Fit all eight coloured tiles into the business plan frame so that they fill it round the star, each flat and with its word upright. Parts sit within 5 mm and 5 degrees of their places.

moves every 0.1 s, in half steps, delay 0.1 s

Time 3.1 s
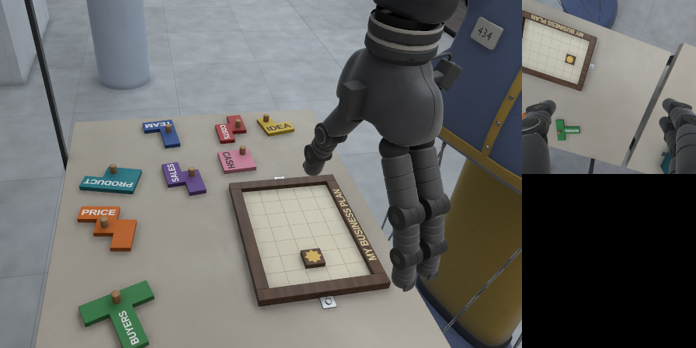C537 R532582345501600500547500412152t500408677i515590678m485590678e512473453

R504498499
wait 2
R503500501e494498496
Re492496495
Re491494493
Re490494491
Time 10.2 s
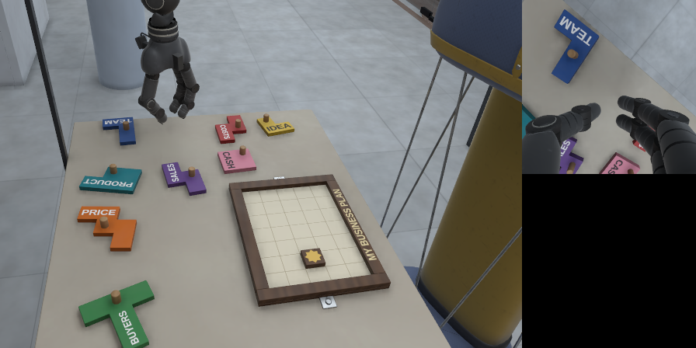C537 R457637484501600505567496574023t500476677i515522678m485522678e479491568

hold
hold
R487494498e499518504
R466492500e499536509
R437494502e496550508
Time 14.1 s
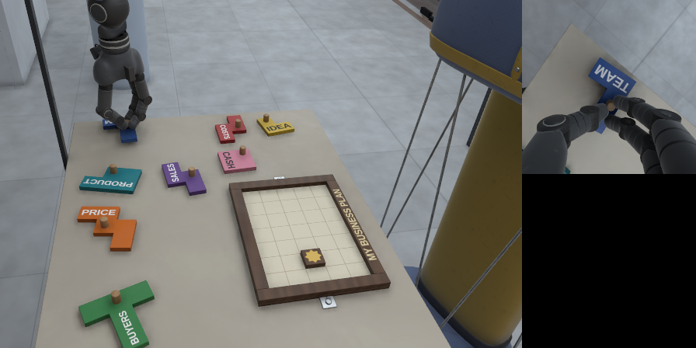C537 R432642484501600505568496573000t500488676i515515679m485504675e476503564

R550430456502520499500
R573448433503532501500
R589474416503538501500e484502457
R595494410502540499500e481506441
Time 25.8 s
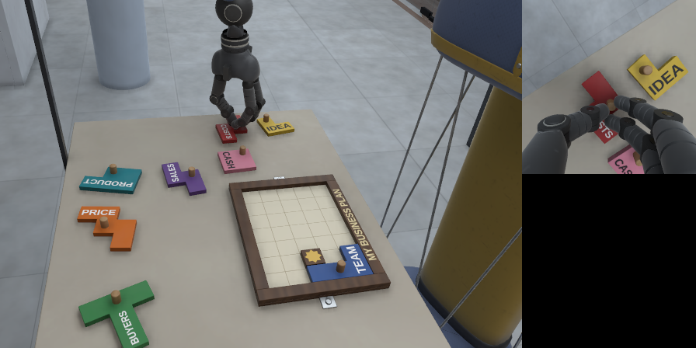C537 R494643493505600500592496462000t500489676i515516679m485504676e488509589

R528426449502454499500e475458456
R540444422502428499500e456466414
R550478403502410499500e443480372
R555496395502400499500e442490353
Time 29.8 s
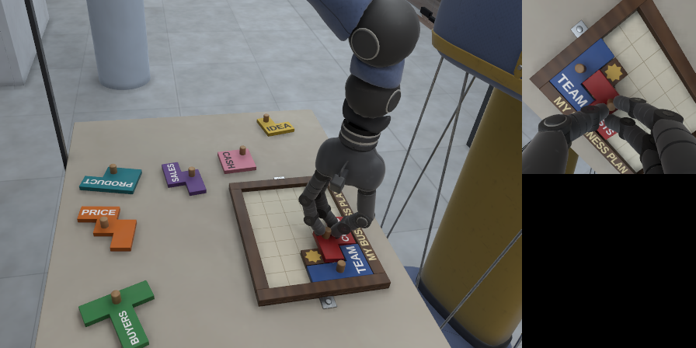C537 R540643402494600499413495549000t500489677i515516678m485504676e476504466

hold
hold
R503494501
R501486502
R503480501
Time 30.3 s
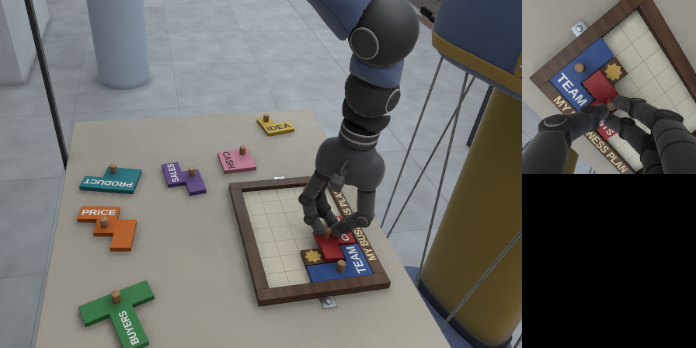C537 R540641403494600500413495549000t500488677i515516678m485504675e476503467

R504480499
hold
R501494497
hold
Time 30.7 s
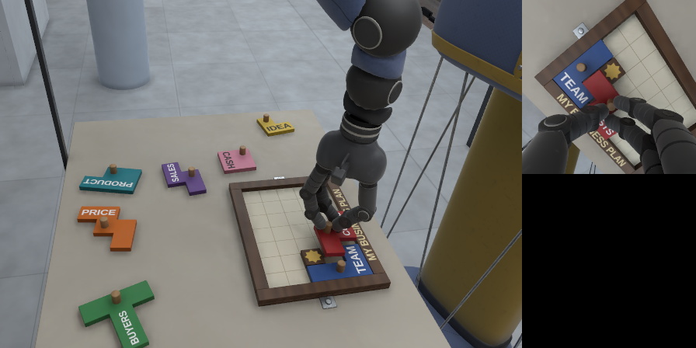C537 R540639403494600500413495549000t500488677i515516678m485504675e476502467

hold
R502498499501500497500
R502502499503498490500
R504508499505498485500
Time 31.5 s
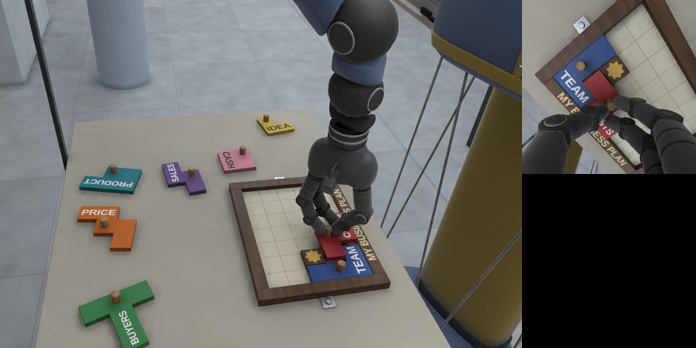C537 R541642403504600503412502548000t500488677i515516678m485504675e474506471

R503508497
R505506496
R505504496
Rt500506497i500490497m500501500
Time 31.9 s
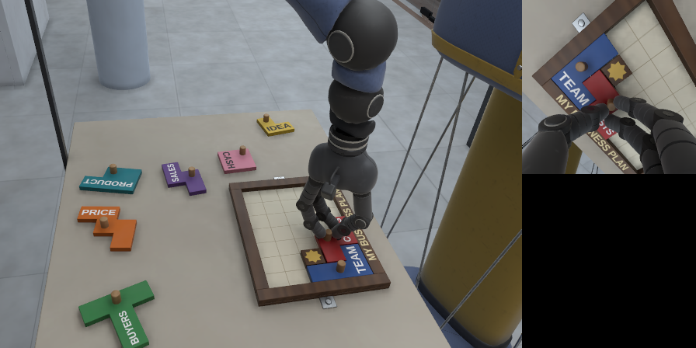C537 R541644402504600503412502548000t500489677i515516678m485504675e474507471

Rt500507497m500499500
Rt500504498i500492497m500502501
Rt500502499i500493497m500503501
R504498499500498500500t500501500i500496499m500502501
R504500499500494500500t500501500i500499500m500499500
R504500499502492499500t500499500i500501500m500500499
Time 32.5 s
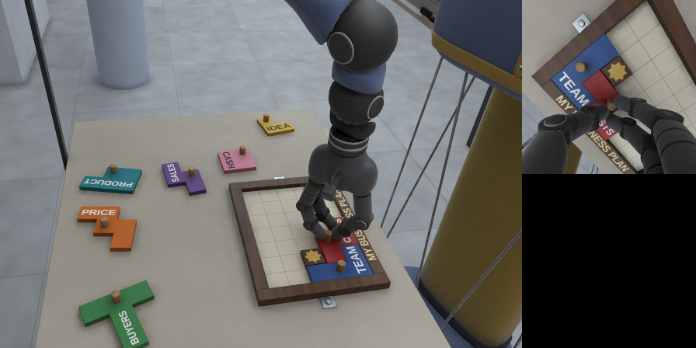C537 R541644402504600503412502547001t500488677i515517678m485506677e475507470

Rt500498500i500502500m500501499
R503492501500500500500t500496500i500503500m500504500
R503476501500506500500t500491500i500506500m500510501
R495458510500508500500t500490500i500509500m500513502
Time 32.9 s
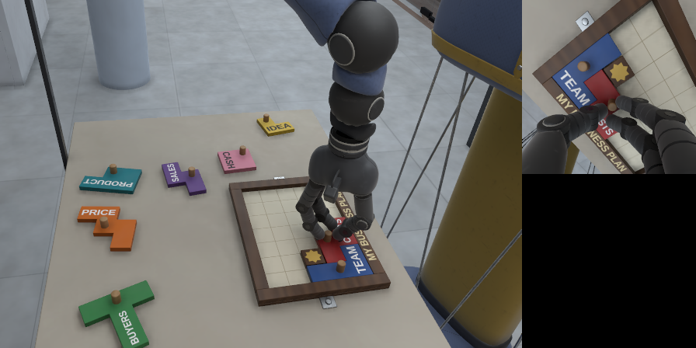C537 R541644402504600504411502545005t500486677i515520679m485507676e475507470

R482444532499506503500i500505500m500512502
R467446561i500500499e483452576
R450464584499502503500i500496500e477464606
R442484598499504504500i500496500e474478622
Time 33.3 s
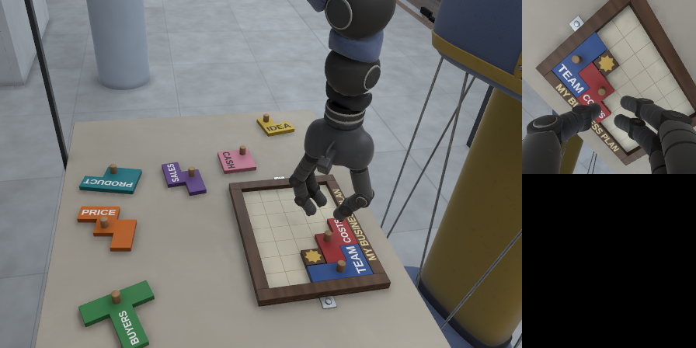C537 R536633411502600502412501548024t500476677i515525678m485520678e471497486

R440496603m500502500e480490626
R441498600501502504500m500501500e485494629
R443500600499504504500m500501500e494496628
R443496600499504504500e499492637
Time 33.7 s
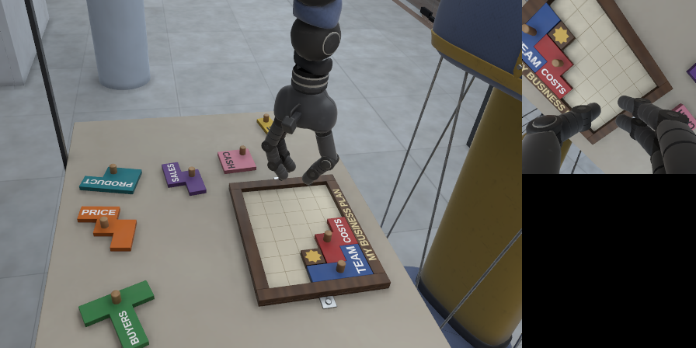C537 R522632433500600501414499550023t500476677i515522678m485522678e468495513

R443496602499502504500e507496636
R442500602499502504500e514502642
R442504598499504504500e520504635
R448512589501504504500e521514622
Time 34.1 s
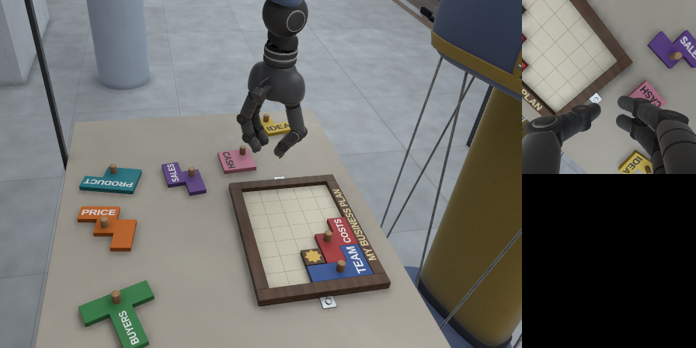C537 R509632454497600500415498552023t500476677i515522678m485522678e471494542

R460524570501502504500e519542606
R473530548e516560577
R488528526
R496518508
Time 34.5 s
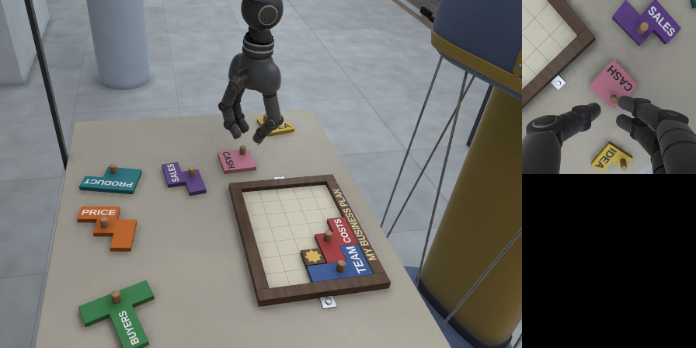C537 R501638468496600500416497553023t500476677i515522678m485522678e474503558

hold
hold
hold
R503498501
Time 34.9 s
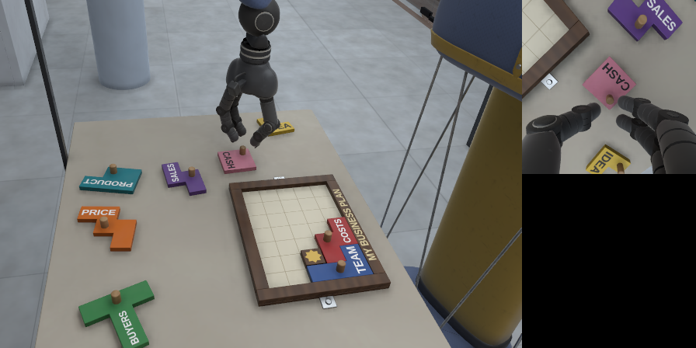C537 R501640469496600500416496553023t500476677i515522678m485522678e474503558

hold
Rt500504500i500496500m500497500
R501506497501500502500t500506500i500494500m500495500
R501518497t500506500
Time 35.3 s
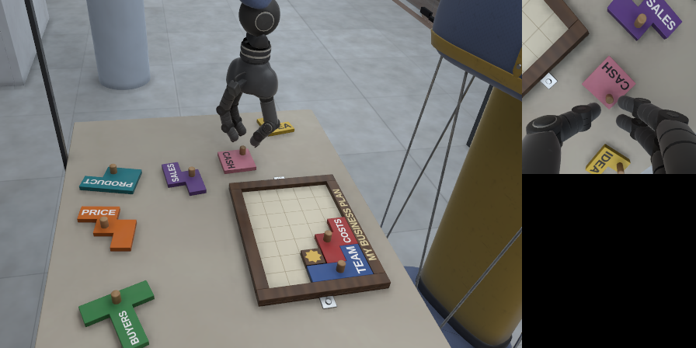C537 R501640469496600500416496553022t500477677i515521678m485522678e474504558

R501522497t500506500i500494500m500495500
R502522499t500506500i500494500m500495500
R503514501498500501500t500506500i500494500m500495500
R502506499t500503500i500499500m500495500
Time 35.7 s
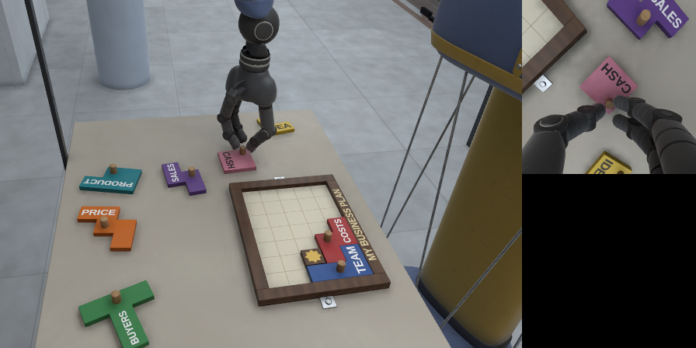C537 R500645469495600501416495553007t500485677i515514679m485515678e473507557

Rt500501499i500499499m500495500
Rm500495500
Rt500503499i500497499m500498500
Rt500506498i500494498m500499499
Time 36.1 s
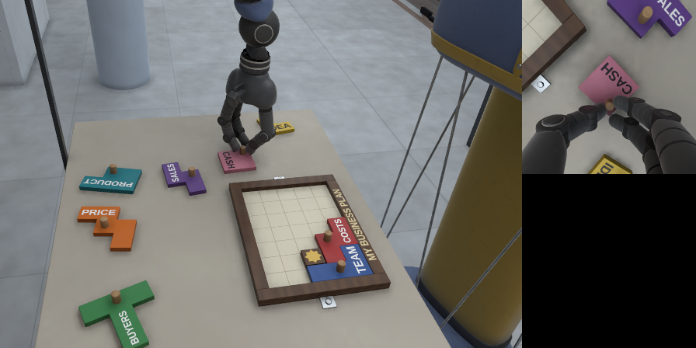C537 R500646468495600500416496553005t500485677i515515679m485510678e473508558

Rt500510497i500492498m500497498
Rt500512495i500489496m500495497
hold
Rt500509496
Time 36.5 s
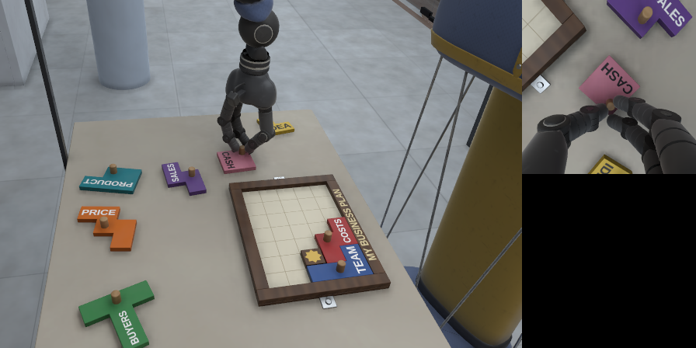C537 R500646468495600500416496553001t500488677i515515679m485507676e473508558

Ri500488495
hold
R504496499
R504482499500502500500
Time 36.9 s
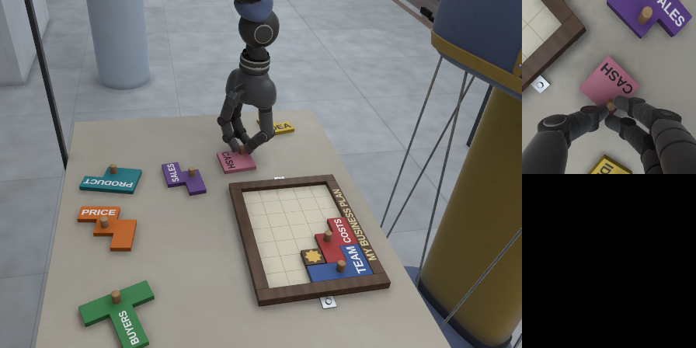C537 R500646468495600500416496553000t500488676i515515679m485505675e473508558

R504464494500506500500
R507442472501526502500
R511428447501552502500e488456449
R514444427501570502500e481464420
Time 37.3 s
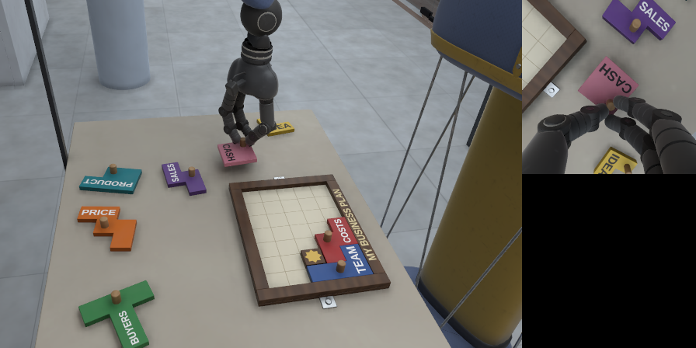C537 R501637465494600500424495564000t500488676i515515679m485505675e473504556

R514476422501576502500e481488407
R514494421501580502500e482504409
R515498420501584502500e485512407
R517496417499584503500e490512408
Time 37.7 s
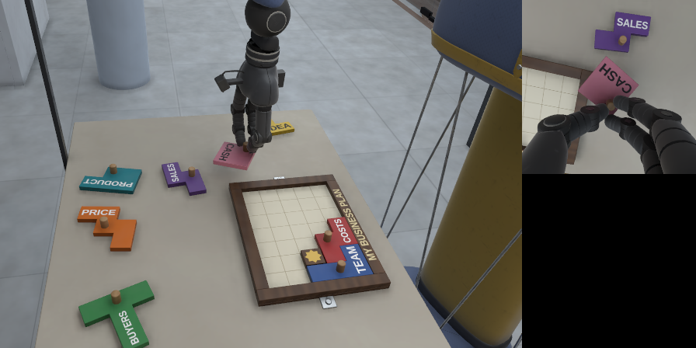C537 R504632447495600505478494597000t500488676i515515679m485505675e468500531

R517498417499584503500e494510408
R515496414499588503500
R515498412501590502500
R516498409501592502500
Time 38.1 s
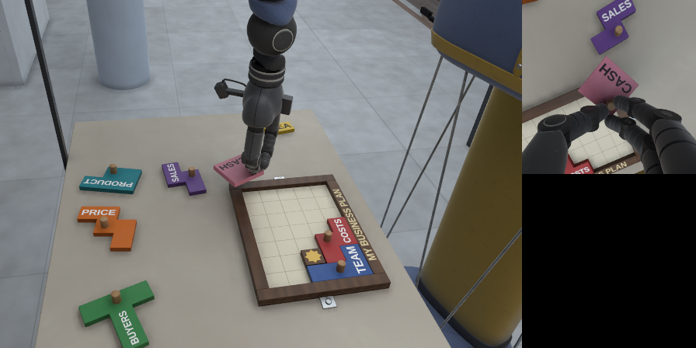C537 R507632429498600508540494591000t500488676i515515679m485505675e467503511

R515498407501596502500
R516498405501598502500e509528420
R518498404503600501500e509526424
R517496402501602502500
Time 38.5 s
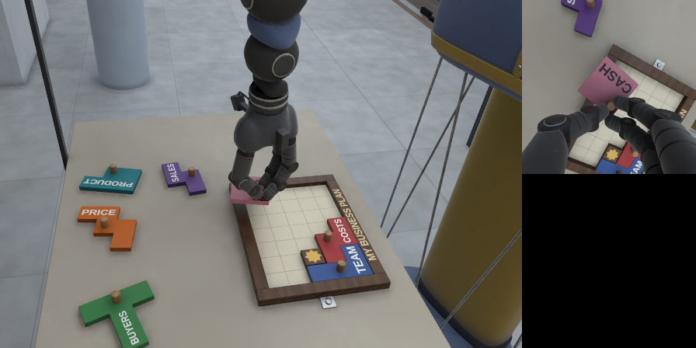C537 R510632409503599510590493543000t500488676i515515679m485505675e469508493

R517496400500604500500
R516500403500602500500
R518500408500596500500
R515506420500584500500
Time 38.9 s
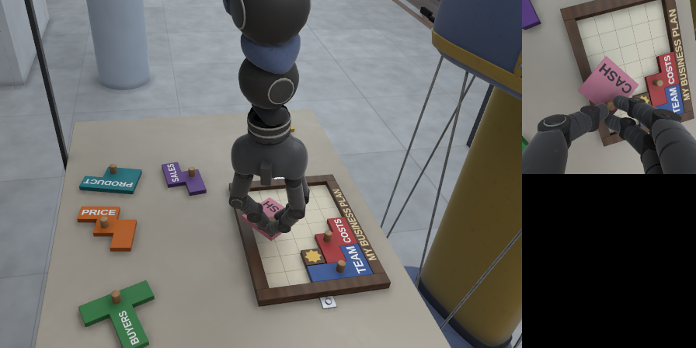C537 R513632388510599506596493471000t500488676i515515679m485505675e471517481

R512520434500568500500e515458443
R509530454500548500500e514454452
R505526473498528501500e505494479
R505524492497514499500
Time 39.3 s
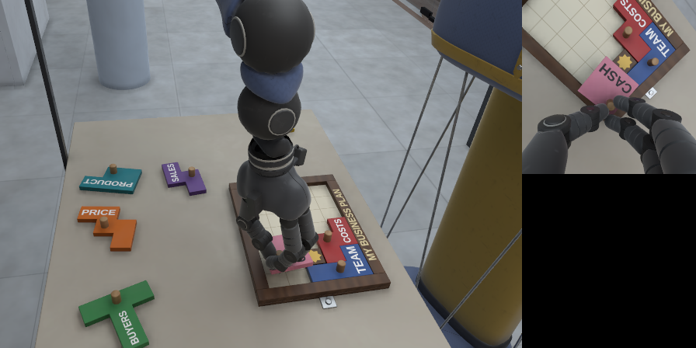C537 R515638377512599503578493438000t500488676i515515679m485504675e474514471

R499512498
hold
R504500499
hold
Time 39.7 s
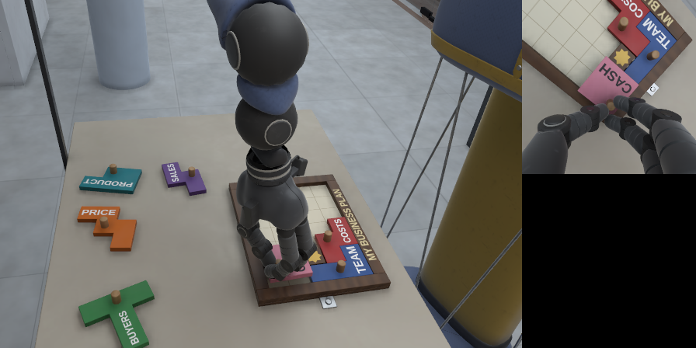C537 R514640377512599502577492436000t500488676i515515679m485504675e474515472

hold
hold
R503498501t500508497i500487495
hold
hold
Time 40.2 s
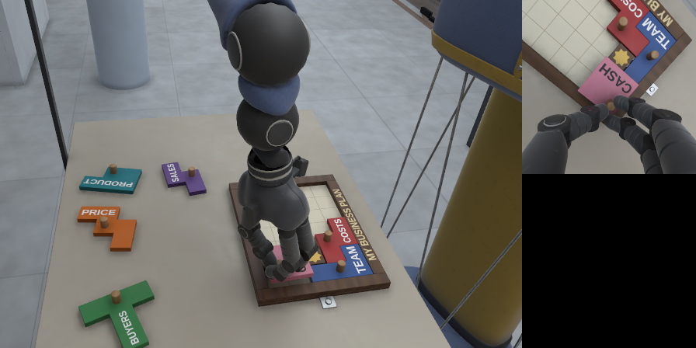C537 R514640377512599502577492437000t500488676i515515679m485504675e474515472

hold
R502500499501502502500
R501502497501504504500
R501506497499506504500
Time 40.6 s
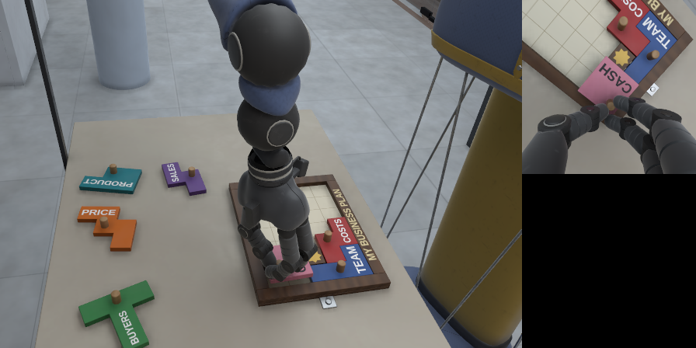C537 R514640377511599502576493436000t500488677i515515679m485504675e474516471

R504508499
R503510501
R502510499
R504510499
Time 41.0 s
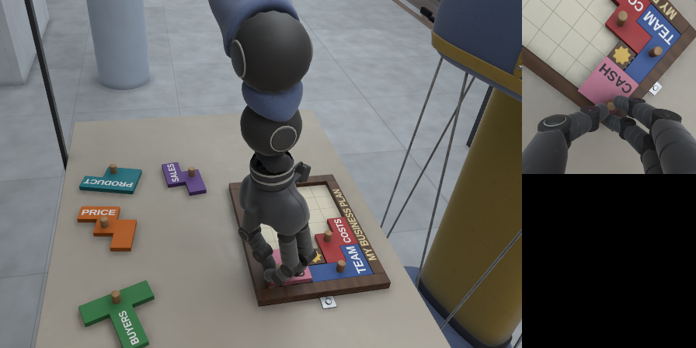C537 R514643377510600501575493434000t500488677i515515679m485504675e474517471

R505506496
R505504496
R505500496
R504498499
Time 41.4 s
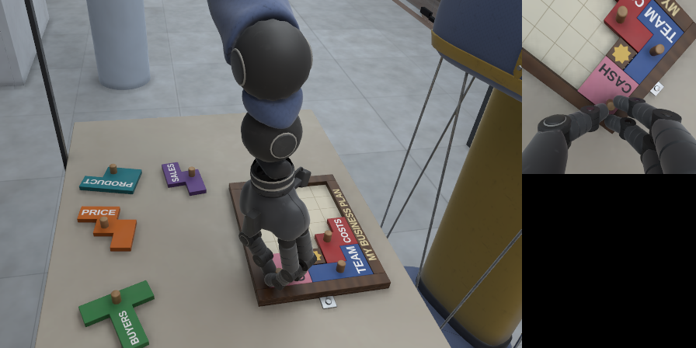C537 R515644377510600501575493434000t500488677i515515679m485504675e474518471

hold
hold
hold
R504498499500496500500t500506498i500489496
R504498499500492500500t500502499i500496499
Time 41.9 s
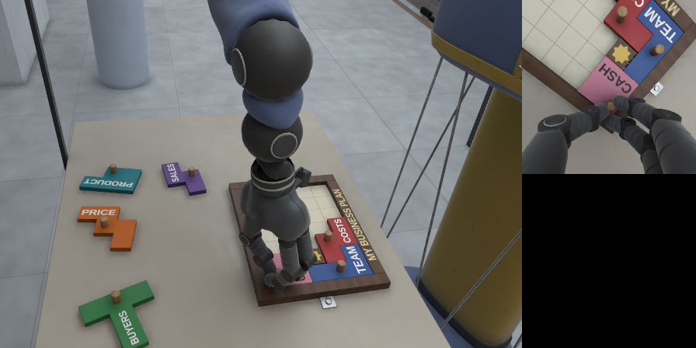C537 R515644377510600501575493434000t500488677i515515679m485504675e474518471

Rt500499500i500501500m500501500
R504496499t500498500i500502500m500502500
R502484499500504500500t500497500i500503500m500504501
R499466503500506500500t500497499i500504499m500505500
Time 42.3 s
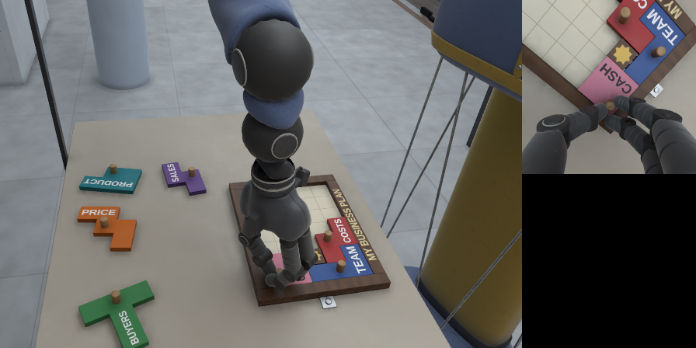C537 R515644376510600502577493437003t500486677i515517679m485505675e474518471

R479446518t500491499i500508499m500512501
R456438537501500502500t500492500i500504500m500513502
R430456560501498502500i500502500m500511502e479456571
R415478571501496502500
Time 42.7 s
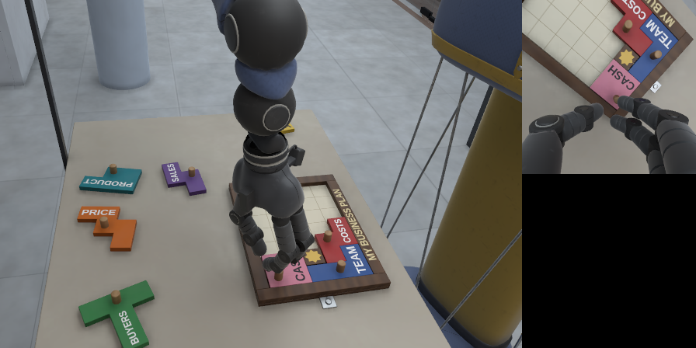C537 R508633382509600501576494435020t500478676i515523678m485517677e471509481

R407492577500496500500m500503501
R406496575500496500500
R407498577501494502500e487488586
R409498576499494503500e493486575
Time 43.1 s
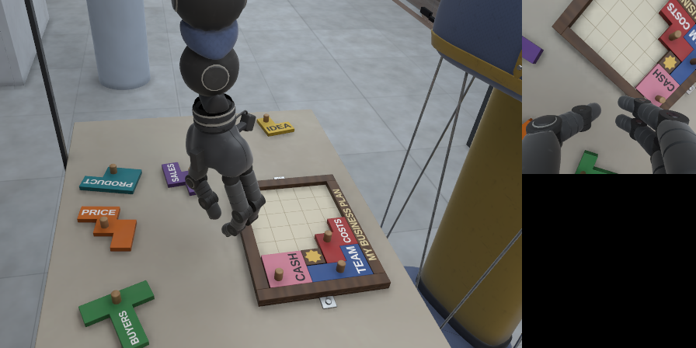C537 R488632398509600501578494438023t500477677i515522678m485521678e468506500

R409496576499496503500m500501500e495488574
R407496579501496502500
R409498576501496502500
R409498576499496503500
